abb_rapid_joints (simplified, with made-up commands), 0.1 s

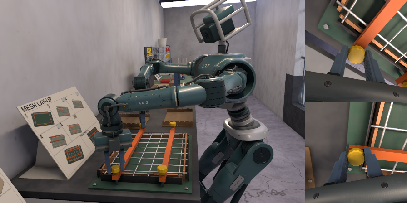R joints 97 8 -101 89 -83 80 71, 429 35 61, 0 0 -100, -16 99 0, 31. L joints 95 61 -101 68 95 -85 -71, 516 471 61, 0 0 -100, -98 -21 0, 31. Torso joints 317. Base. Camera 411 1190 436, -3 -97 -22, -100 4 -5
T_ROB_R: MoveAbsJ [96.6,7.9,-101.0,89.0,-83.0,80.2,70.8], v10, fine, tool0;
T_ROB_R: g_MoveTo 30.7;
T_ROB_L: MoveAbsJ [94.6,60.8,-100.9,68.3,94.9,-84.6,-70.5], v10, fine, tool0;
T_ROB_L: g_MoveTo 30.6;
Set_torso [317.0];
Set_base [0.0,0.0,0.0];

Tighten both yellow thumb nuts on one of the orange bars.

T_ROB_R: MoveAbsJ [97.3,7.6,-101.7,88.7,-82.2,79.6,96.9], v30, fine, tool0;
T_ROB_R: g_MoveTo 0.0;
T_ROB_L: MoveAbsJ [95.9,60.6,-102.7,68.1,95.7,-83.9,-97.1], v80, fine, tool0;
T_ROB_L: g_MoveTo 0.0;
Set_torso [315.1];
Set_base [-0.2,0.0,0.0];
